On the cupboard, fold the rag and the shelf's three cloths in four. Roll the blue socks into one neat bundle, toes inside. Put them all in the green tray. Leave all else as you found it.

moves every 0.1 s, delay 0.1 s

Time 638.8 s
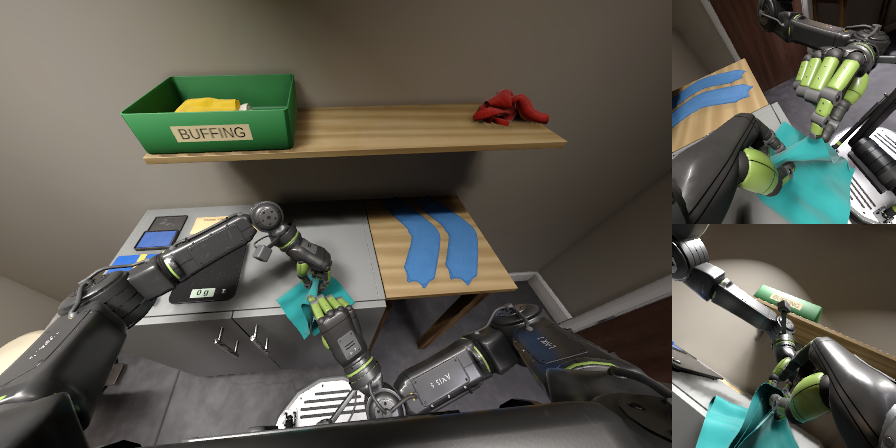C548 R487623302451540577478408534010t515529624i515564625m507544574r490540566l479539560e587611281 L486633314499594466400500502000t516460622i516444623m507455563r490457556l478458551e405592288

R507496492499500500500t500499500
R510495494498501499500e508496500
R514493495497501499500i499501500
R518493496495501499500
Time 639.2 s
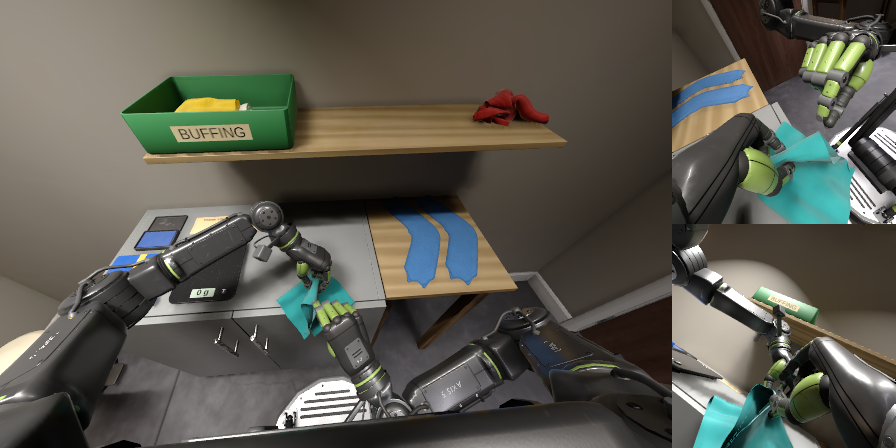C548 R491621298451542577478409536011t515528624i515565625m507544574r490540566l479539560e590610280 L486633314499594466400500502000t516460622i516444623m507455563r490457556l478458551e405592288

R521493497494501499500t500499500
R522492498493502498500
R522492499493502498500i500501500
R520493499494502498500e519485497 L500499499
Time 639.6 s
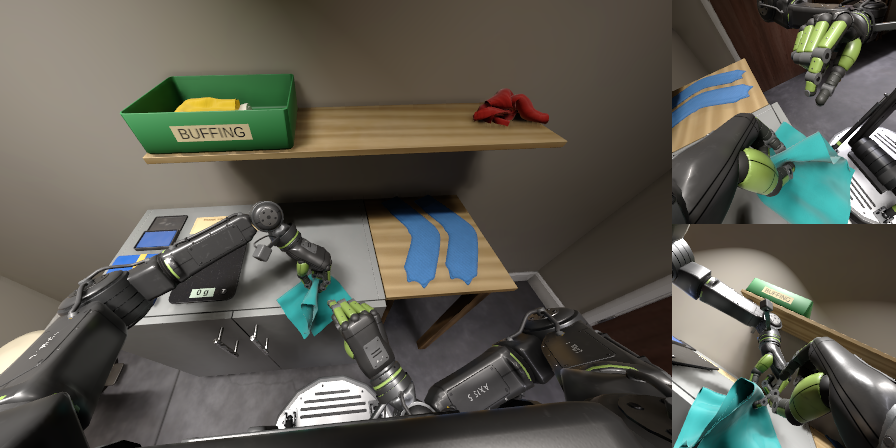C548 R500619296454550573477413544012t515527624i515566625m507544574r490540566l479539560e599605278 L486633314499594466400500502000t516460622i516444623m507455563r490457556l478458551e405592288

R516495499495502499500t500499500i500502500
R511496499496501499500
R506498499
hold
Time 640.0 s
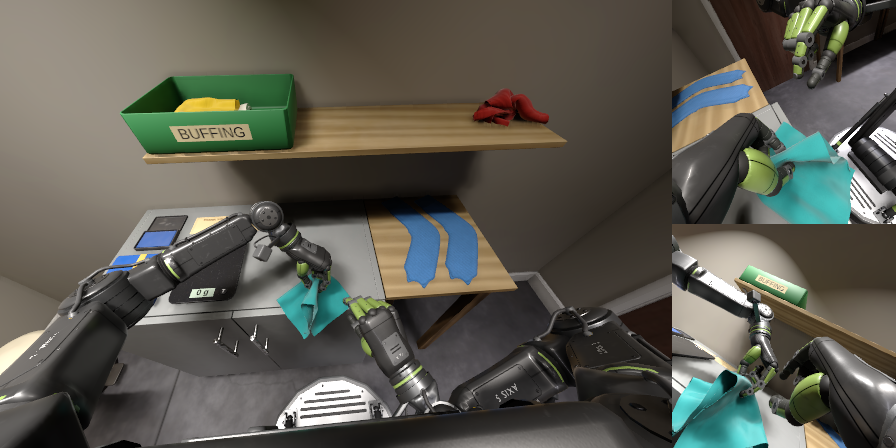C548 R507617296456557570476418552014t515526624i515567625m507544574r490540566l479539560e606600276 L486633314499594465400500502000t516460622i516444623m507455563r490457556l478458551e405592288

hold
R500499499
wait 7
R501500502499501500500 L500498499501500500500
R503501505t500499500 L500495500502500500500
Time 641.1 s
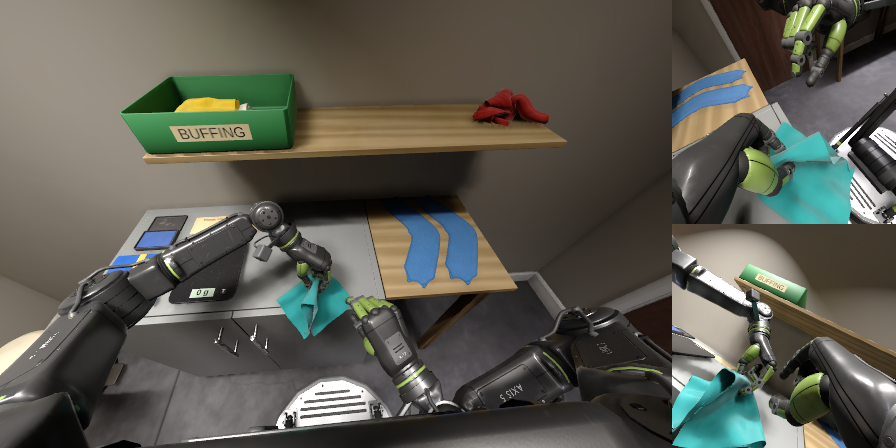C548 R508617296456557570476418552014t515526624i515567625m507544574r490540566l479539560e606599276 L486633314499594466400500502000t516460622i516444623m507455563r490457556l478458551e405592288

R505502509499501499500 L499492500503499500500
R507503512498502499500i500501500 L499491501503499500500
R510503515497502499500 L499489501504500500500
R511503518496502499500 L499488501505500500500
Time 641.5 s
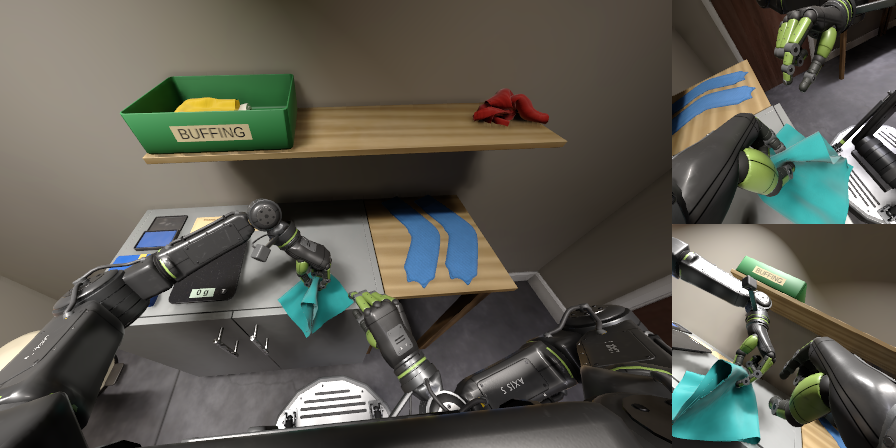C548 R510618300458559569477420555015t515526624i515568625m507544574r490540566l479539560e608596276 L486630315500595469400500502000t516460622i516444623m507455563r490457556l478458551e404591288

R512503519496503499500e509484504 L499488501505499500500
R512503519496503499500t501499500i500501500 L499488501504499500500
R512502518496503499500 L500488502504499500500
R512501517496503499500t500499500 L499489503505499500500
